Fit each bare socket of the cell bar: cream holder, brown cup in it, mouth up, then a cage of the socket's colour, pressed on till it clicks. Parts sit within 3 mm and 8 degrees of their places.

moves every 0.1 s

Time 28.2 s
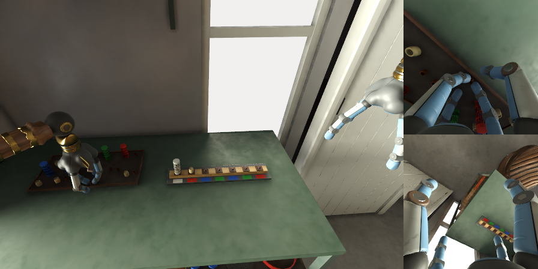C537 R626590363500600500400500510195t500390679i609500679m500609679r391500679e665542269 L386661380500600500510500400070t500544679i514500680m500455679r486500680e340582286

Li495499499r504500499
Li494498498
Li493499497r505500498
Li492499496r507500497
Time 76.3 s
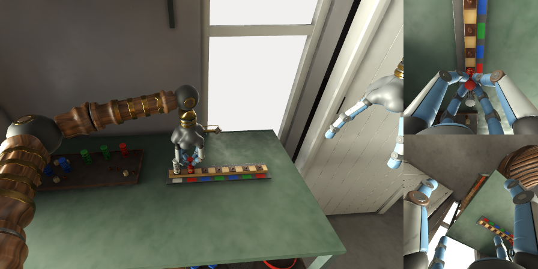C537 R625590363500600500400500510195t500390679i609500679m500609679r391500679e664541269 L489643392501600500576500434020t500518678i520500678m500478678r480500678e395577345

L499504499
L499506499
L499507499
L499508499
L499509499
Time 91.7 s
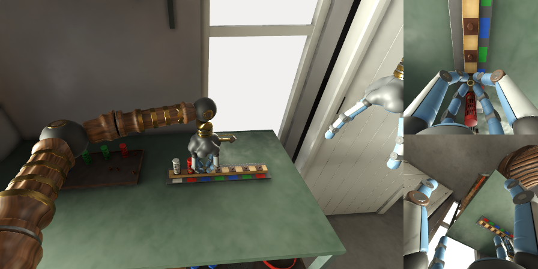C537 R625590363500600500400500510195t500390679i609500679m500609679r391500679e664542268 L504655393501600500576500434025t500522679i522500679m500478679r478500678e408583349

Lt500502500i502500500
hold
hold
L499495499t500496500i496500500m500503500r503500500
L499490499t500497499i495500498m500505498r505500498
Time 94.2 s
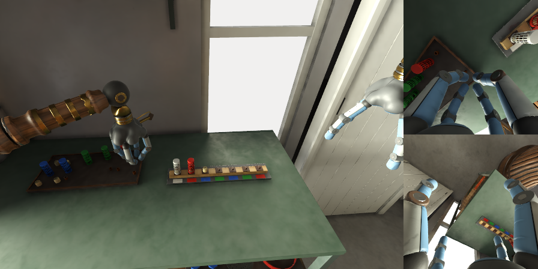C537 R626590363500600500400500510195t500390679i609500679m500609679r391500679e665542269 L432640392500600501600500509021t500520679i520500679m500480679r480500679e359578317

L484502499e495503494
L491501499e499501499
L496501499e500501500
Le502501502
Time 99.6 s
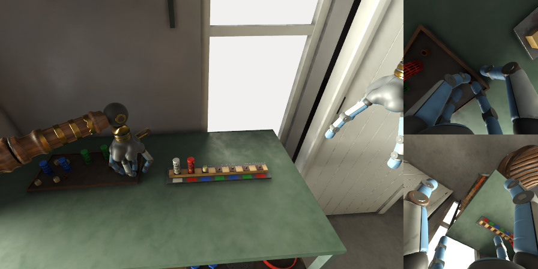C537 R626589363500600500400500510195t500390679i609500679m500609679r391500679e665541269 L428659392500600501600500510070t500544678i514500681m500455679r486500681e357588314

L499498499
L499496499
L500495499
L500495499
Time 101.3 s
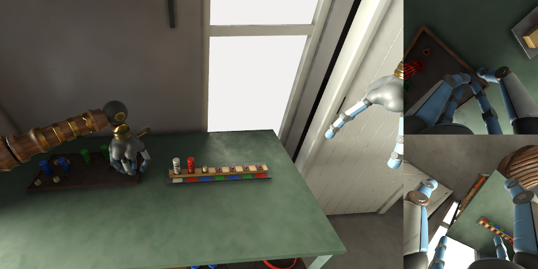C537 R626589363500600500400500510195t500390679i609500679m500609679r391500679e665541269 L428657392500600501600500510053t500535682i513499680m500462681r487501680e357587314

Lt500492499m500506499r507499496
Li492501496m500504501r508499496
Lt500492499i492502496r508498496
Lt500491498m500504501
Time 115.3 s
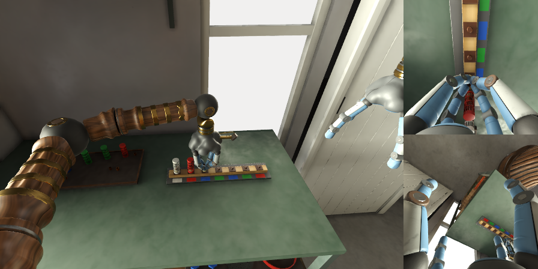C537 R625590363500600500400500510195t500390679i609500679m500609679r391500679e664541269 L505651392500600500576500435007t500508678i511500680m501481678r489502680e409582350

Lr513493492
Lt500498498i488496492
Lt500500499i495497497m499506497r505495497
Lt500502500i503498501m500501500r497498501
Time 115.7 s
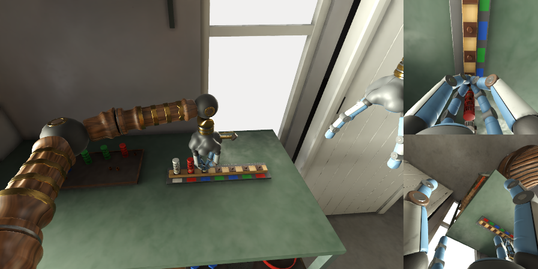C537 R625590363500600500400500510195t500390679i609500679m500609679r391500679e664541269 L505651392500600500576500435008t500508677i511500679m501480678r489501680e409582350

Lt500503500i504498501m500499500r496498501
Lt500504500i504498501m500499500r496498501
Lt500504500i504499500m500498499r496498500
Lt500503500i503500500m500497500r497500500
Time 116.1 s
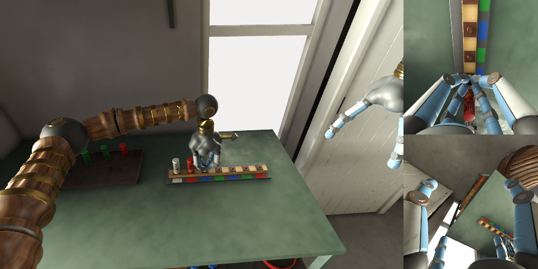C537 R625590363500600500400500510195t500390679i609500679m500609679r391500679e664541268 L505651392500600500576500435014t500513677i516498680m501479678r484499681e409582350

Lt500508501i508501499m500493500r493500499
Li506501499m499495501r495500499
Li504501499m499498501
Lt500502501i501501500m499501501r499500500
Lm500503500
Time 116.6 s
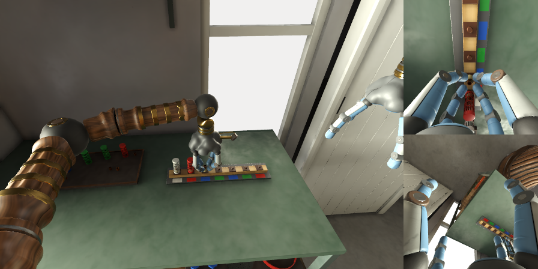C537 R625590363500600500400500510195t500390679i609500679m500609679r391500679e664541268 L505651392500600500576500435026t500520678i521499679m500474679r479499679e409582350

Li499501500m500504500r501500500
Lm500505500
Lt500499500m500504500r502501499
Li499500500
L499498499t500506500i506500500m500495500r494501500
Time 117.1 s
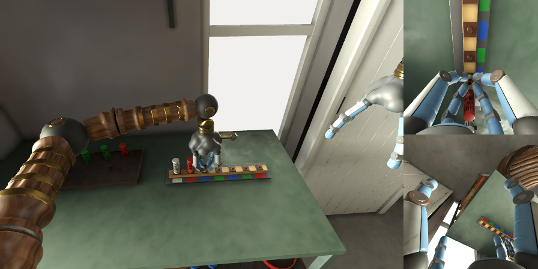C537 R625590363500600500400500510195t500390679i609500679m500609679r391500679e664541268 L505651392500600500576500435021t500520679i520500679m500479679r480500679e409582350

L498495499t500510500i509500500m500491500r490500500
L497488499
L497477499
L492468499
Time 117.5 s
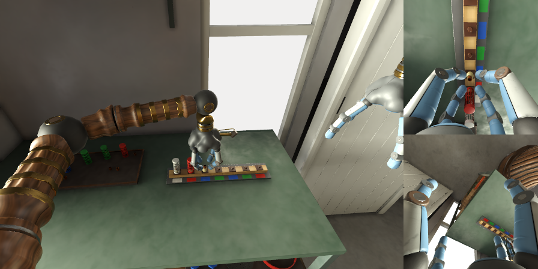C537 R625590363500600500400500510195t500390679i609500679m500609679r391500679e664541268 L505646392501600500576500435038t500529679i529500679m500471679r471500679e408580350

L482462500e490479498
L470464500e480478494
L459471500
L451481500
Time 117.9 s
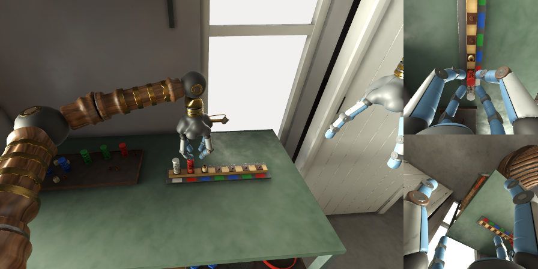C537 R625589363500600500400500510195t500390679i609500679m500609679r391500679e664541269 L493631393501600501576500435039t500530679i529500679m500471679r470500679e398571347

L446489502e464498483
L445497501e463499481
L445501501e463502478
L445502500e465504477
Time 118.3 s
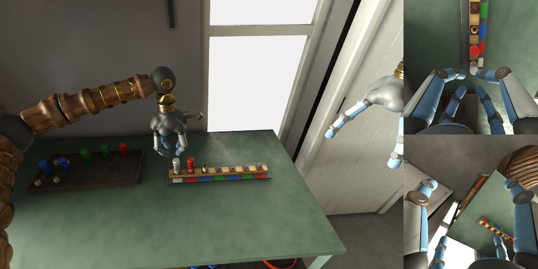C537 R626589363500600500400500510195t500390679i609500679m500609679r391500679e665541269 L470629393501600501576500435039t500530679i529500679m500471679r470500679e381571337

L445502501e468504477
L445502501e470503477
L445503500e471505475
L445503500e473504475
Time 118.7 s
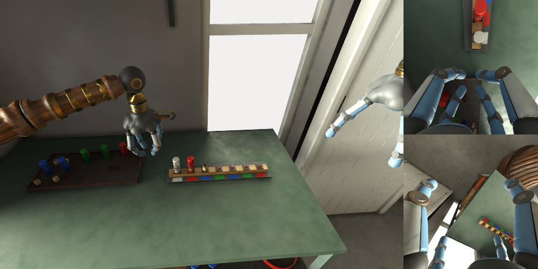C537 R626589363500600500400500510195t500390679i609500679m500609679r391500679e664541269 L449629394501600500576500435039t500530679i529500679m500471679r470500679e366572325

L445502501500501501500e477502477
L445503501e477503475
L445503501500500500500e480502477
L445503501e482501478
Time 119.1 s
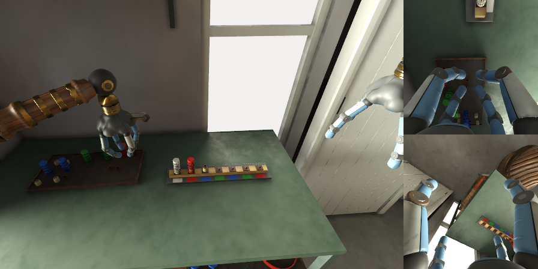C537 R626589363500600500400500510195t500390679i609500679m500609679r391500679e665541269 L421631395501600500576499434039t500530679i529500679m500471679r470500679e355574314

L446503500e485503480
L446502500e486503480
L446503500e488501482
L446503500e489500483
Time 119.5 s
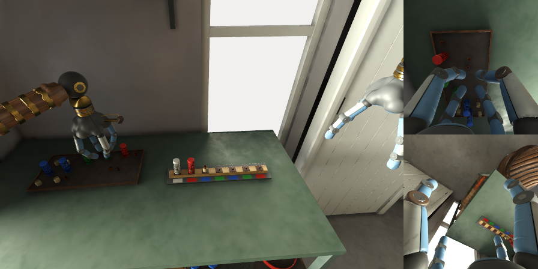C537 R626590363500600500400500510195t500390679i609500679m500609679r391500679e665542269 L398634395501600500576499435039t500530679i529500679m500471679r470500679e348576303

L446502501e491501485
L446503501e492501486
L446502501e494498490
L449502500e495499491
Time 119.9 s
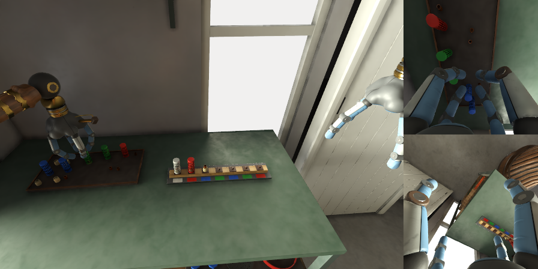C537 R626589363500600500400500510195t500390679i609500679m500609679r391500679e665542269 L374635396501600500576499435039t500530679i529500679m500471679r470500679e344575296

L455500500
L462501500
L470501500
L478500500
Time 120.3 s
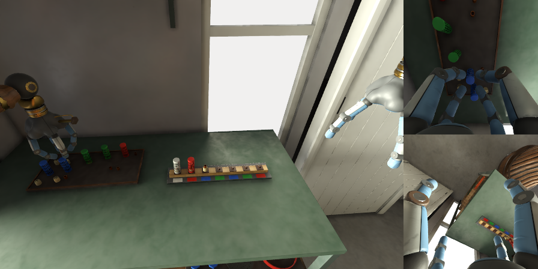C537 R626589363500600500400500510195t500390679i609500679m500609679r391500679e665541269 L356636396501600500576499435039t500530679i529500679m500471679r470500679e343575293

L486499499
L493499499
hold
hold
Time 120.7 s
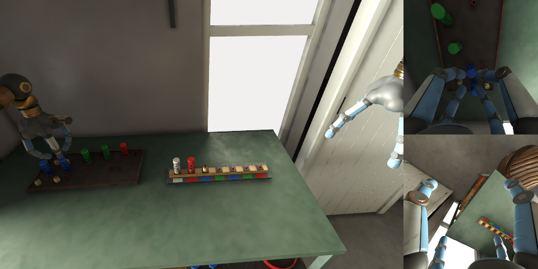C537 R626589363500600500400500510195t500390679i609500679m500609679r391500679e665541269 L352636396501600500576499435039t500530679i529500679m500471679r470500679e342575292

hold
hold
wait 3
L502499498
hold
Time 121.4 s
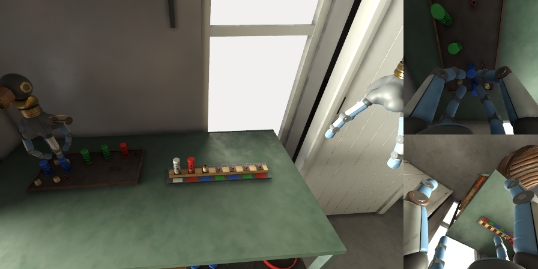C537 R626589363500600500400500510195t500390679i609500679m500609679r391500679e665541269 L352636396501600500576500435039t500530679i529500679m500471679r470500679e342575292

hold
hold
L501502499
L501506499e502501504
L502512499e502504504
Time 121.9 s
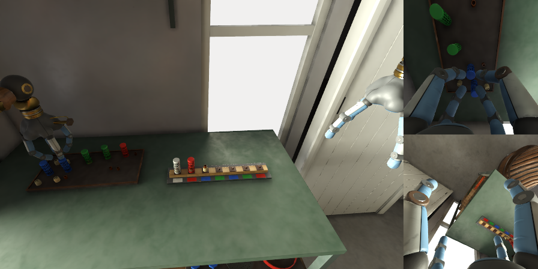C537 R626590363500600500400500510195t500390679i609500679m500609679r391500679e665542269 L353638396501600500576499435039t500530679i529500679m500471679r470500679e342577292

L502517499e502509504
L501519498e501511501
L500515499
L500510499
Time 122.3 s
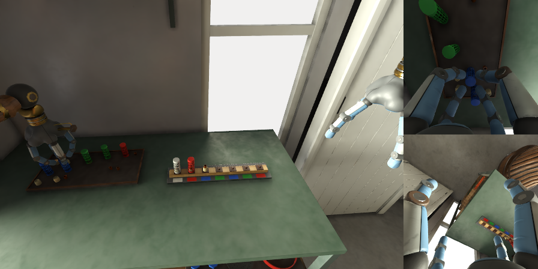C537 R626589363500600500400500510195t500390679i609500679m500609679r391500679e665541269 L353644396501600500576500435039t500530679i529500679m500471679r470500679e342579292

L501505499
L501502499
hold
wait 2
Lt500495500i494500500m500505500r505500500
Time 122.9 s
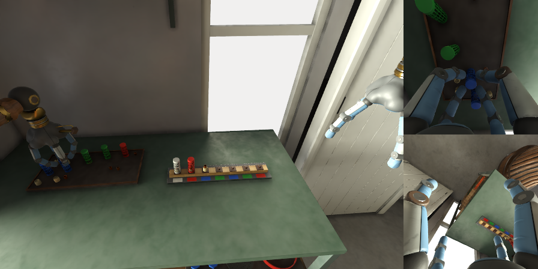C537 R626589363500600500400500510195t500390679i609500679m500609679r391500679e665541269 L353647396501600500576500435039t500530679i529500679m500471679r470500679e342580292

hold
Lt500495500i494500500m500505500r505500500
Lt500495500i494500499m500506499r506500499
Lt500495500i494500500m500506500r506500500
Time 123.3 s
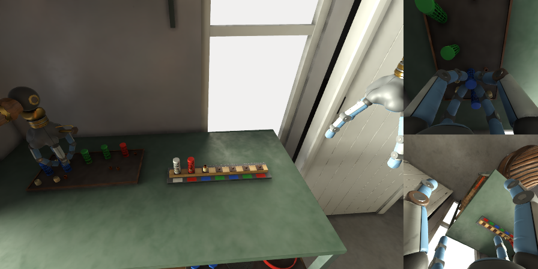C537 R626589363500600500400500510195t500390679i609500679m500609679r391500679e665541269 L353647396501600500576500435028t500524679i523500679m500476679r476500679e342580292

Lt500495500i494500500m500505500r505500500
Lt500499499i498500499m500501499r501500499
Lt500493496i488500493m500512493r512500493
Lt500485491i478500485m500522486r522500486
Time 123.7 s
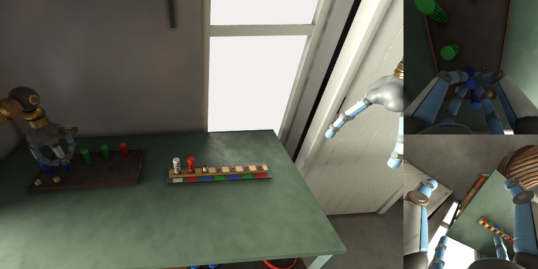C537 R626589363500600500400500510195t500390679i609500679m500609679r391500679e665541269 L353647396501600500576500435023t500521679i520500679m500479679r478500679e342580292

Lt500481488i472500481m500528482r528500482
hold
Li474501483m502526484r527499483
Lt500483490
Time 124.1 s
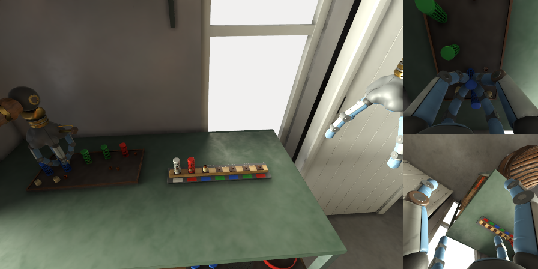C537 R626589363500600500400500510195t500390679i609500679m500609679r391500679e665541269 L353647396501600500576500435020t500520677i519499678m499480678r479501678e342580292

Li474502484
hold
L500496498
L501492498
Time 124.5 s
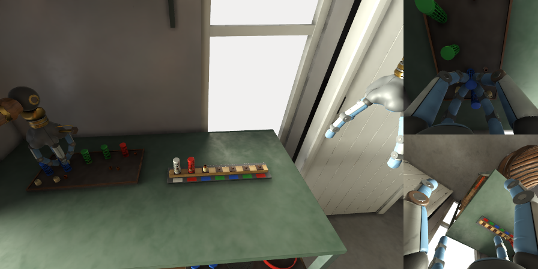C537 R626589363500600500400500510195t500390679i609500679m500609679r391500679e665541269 L353646396501600500576500435020t500520678i519499678m499480678r479501678e342580292

L506488499
L514484499
L526483499
L539484498e504491509
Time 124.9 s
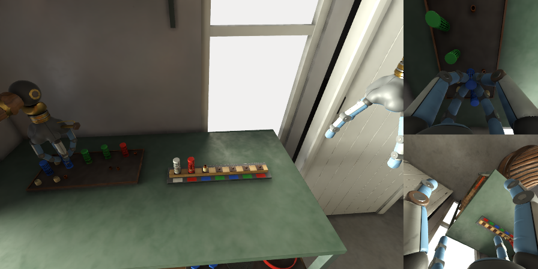C537 R626589363500600500400500510195t500390679i609500679m500609679r391500679e665541269 L359641396501600500576500435020t500520678i519499678m499480678r479501678e343578292

L548486498
L552486498
L554488498e510496519
L554489498e511494520
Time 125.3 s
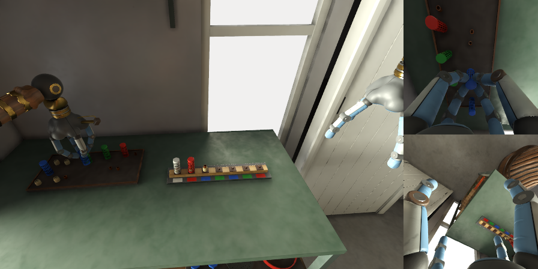C537 R626589363500600500400500510195t500390679i609500679m500609679r391500679e665541269 L381635396500600500576500435020t500520678i519499678m499480678r479501678e345575297

L555489497e513497522
L555489497r527498483e514497523
L554489498e517496526
L554489498e518498526
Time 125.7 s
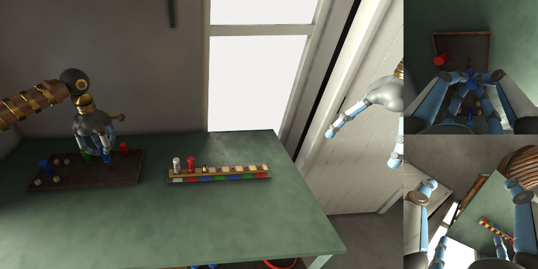C537 R626590363500600500400500510195t500390679i609500679m500609679r391500679e665542269 L405631395500600500576500435020t500520677i519499678m499480678r479500678e350573306

L554489498e519495526
L554491497e522496528
L554488498e525494530
L554489498e527495530
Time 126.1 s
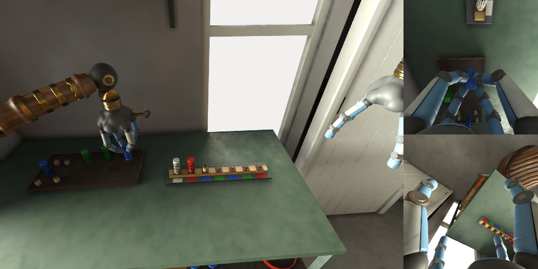C537 R626589363500600500400500510195t500390679i609500679m500609679r391500679e665541269 L429627395500600500576500435020t500520677i519499678m499480678r479500678e359571318

Re499501503 L554489498e529495529
L554489497e532494530
L554490497e532493528
L553489498
